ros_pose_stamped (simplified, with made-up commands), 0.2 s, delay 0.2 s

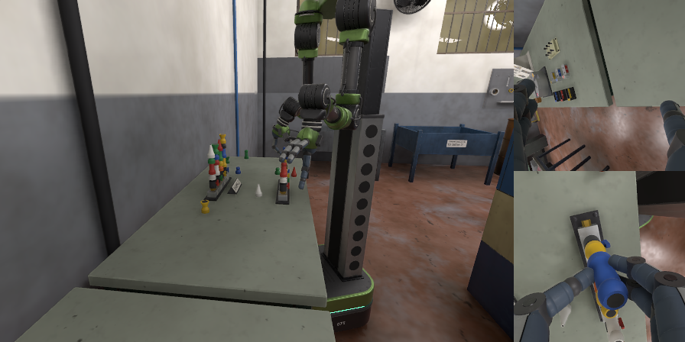R 255 -31 163, -13 8 -99, -89 43 15, 13, tips 0 -12 143, 12 18 147, -12 17 146. L 405 523 243, 52 49 -70, -51 -47 -72, 126, tips 0 75 145, 12 -74 147, -12 -74 147. Base. Camera 661 1187 462, -20 -93 -29, -98 21 0
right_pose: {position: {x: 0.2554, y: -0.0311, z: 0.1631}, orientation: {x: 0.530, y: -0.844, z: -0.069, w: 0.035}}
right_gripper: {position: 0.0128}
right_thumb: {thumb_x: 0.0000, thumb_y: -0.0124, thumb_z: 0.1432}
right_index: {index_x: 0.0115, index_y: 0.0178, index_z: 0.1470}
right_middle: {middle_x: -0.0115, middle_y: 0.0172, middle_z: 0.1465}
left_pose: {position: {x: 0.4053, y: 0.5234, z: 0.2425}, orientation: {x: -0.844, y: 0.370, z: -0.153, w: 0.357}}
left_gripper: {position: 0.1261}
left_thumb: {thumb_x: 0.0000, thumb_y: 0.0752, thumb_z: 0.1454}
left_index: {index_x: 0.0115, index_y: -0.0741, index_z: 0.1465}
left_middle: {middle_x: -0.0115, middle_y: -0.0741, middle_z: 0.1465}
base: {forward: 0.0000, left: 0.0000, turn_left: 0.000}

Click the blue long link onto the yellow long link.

right_pose: {position: {x: 0.2567, y: -0.0327, z: 0.1637}, orientation: {x: 0.530, y: -0.844, z: -0.069, w: 0.035}}
right_gripper: {position: 0.0243}
right_thumb: {thumb_x: 0.0000, thumb_y: -0.0204, thumb_z: 0.1440}
right_index: {index_x: 0.0115, index_y: 0.0252, index_z: 0.1474}
right_middle: {middle_x: -0.0115, middle_y: 0.0244, middle_z: 0.1468}
left_pose: {position: {x: 0.4050, y: 0.5234, z: 0.2422}, orientation: {x: -0.844, y: 0.369, z: -0.153, w: 0.357}}
base: {forward: -0.0001, left: -0.0001, turn_left: 0.000}
